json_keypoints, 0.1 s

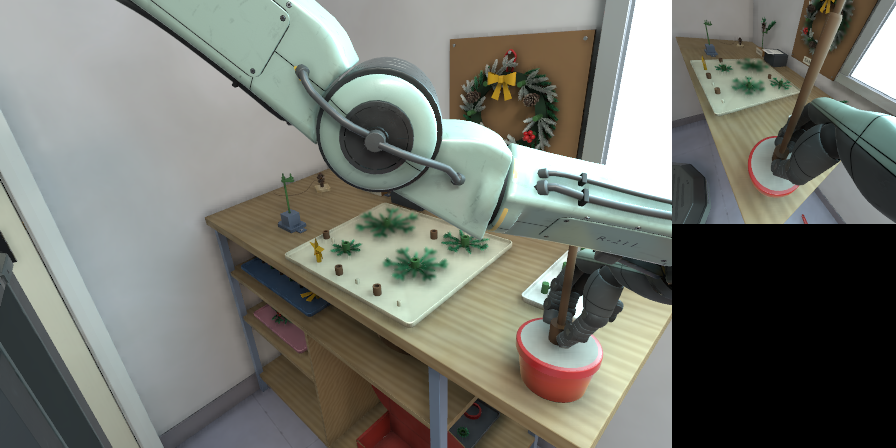R 541 -252 105, -26 27 -93, 72 69 0, 21, tips 19 34 149, 31 74 150, 8 75 149, -13 48 80. Camera 73 -480 521, 44 78 -44, 84 -54 -12
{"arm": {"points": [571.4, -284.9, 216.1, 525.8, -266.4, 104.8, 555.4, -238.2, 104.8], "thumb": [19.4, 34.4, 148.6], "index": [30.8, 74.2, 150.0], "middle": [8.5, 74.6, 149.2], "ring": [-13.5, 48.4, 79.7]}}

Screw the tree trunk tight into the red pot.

{"arm": {"points": [564.9, -290.2, 215.8, 530.5, -259.3, 104.5, 549.2, -246.6, 104.6], "thumb": [22.4, 63.4, 138.6], "index": [28.8, 62.2, 145.0], "middle": [7.5, 64.6, 144.3], "ring": [-13.5, 48.4, 75.6]}}
